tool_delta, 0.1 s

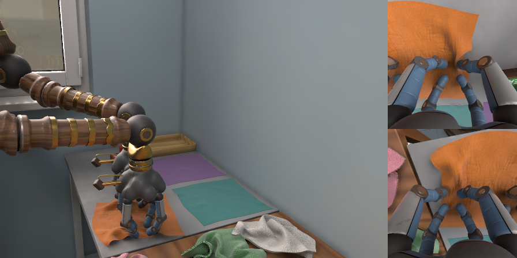R -129 543 810, 0 100 -1, 45 1 89, 35, tips 0 -28 179, 27 0 178, 0 26 178, -27 1 179. L -176 543 955, 0 100 0, -89 0 45, 36, tips 0 27 179, 28 0 179, 0 -28 179, -28 0 179. Base. Camera 1341, 1 30 96, 100 -3 0

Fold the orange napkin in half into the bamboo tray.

R501500502499501500497t500504499i500500500m500500500r500501500 L500502503500500500514t500510503i502500501m500496502r500500500 B500500500
